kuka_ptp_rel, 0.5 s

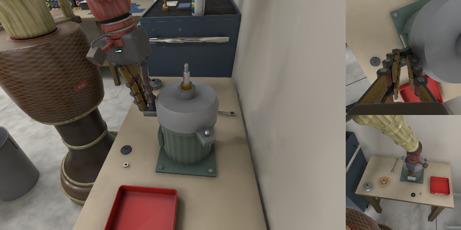R joints 6 12 44 89 10 27 -113, 595 -37 899, 14 7 -99, 98 13 14, 12. Torso joints 254. Camera 881 -316 1191, -45 60 -66, 83 55 -6

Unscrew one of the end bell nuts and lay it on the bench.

PTP_REL {A1 -0.91, A2 0.55, A3 1.05, A4 -3.23, A5 -4.34, A6 4.02, A7 -50.21}
GRIP(22.0)
